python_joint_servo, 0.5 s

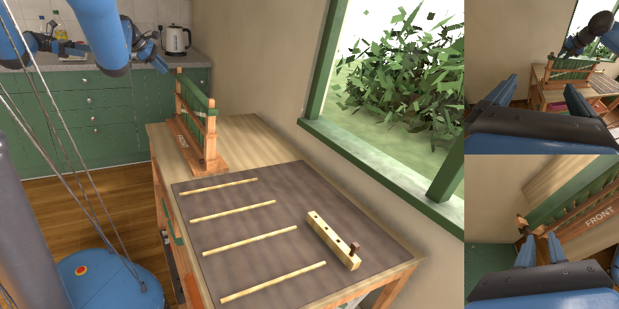R joints -40 35 73 -41 -95 -82, 620 52 287, 53 -40 -75, -82 -48 -32, 28. L joints 50 25 71 83 -107 94, 528 418 319, 54 -83 -14, -84 -55 0, 94. Torso joints 804. Base. Camera -319 -737 589, 78 35 -52, 45 -89 7
right.servo_j([-0.702, 0.613, 1.269, -0.708, -1.662, -1.432])
right.gripper.move(0.028)
left.servo_j([0.870, 0.438, 1.236, 1.453, -1.875, 1.637])
left.gripper.move(0.094)
torso.move(0.804)
base.move(0.000, 0.000, 0.000)

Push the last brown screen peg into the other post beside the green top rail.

right.servo_j([-0.630, 0.529, 1.515, -0.520, -1.767, -1.228])
left.servo_j([0.870, 0.438, 1.238, 1.453, -1.875, 1.637])
